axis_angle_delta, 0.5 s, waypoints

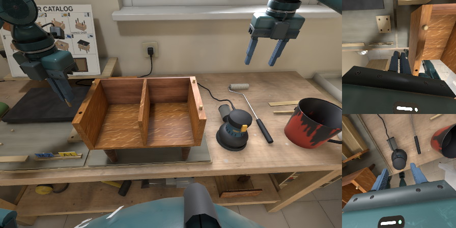R 599 -194 313, 0 0 -100, 1 -100 0, 60. L 404 336 271, 0 0 -100, -8 -100 0, 7. Base. Head 8 45. Camera 110 11 541, 70 10 -71, 14 -99 0

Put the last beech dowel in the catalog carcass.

right position: 0.0 0.0 0.0
left position: -3.7 -5.8 5.0; rotation: -0.25 0.97 -0.06 0.4; gripper: 0.0
head: 0.1 0.0
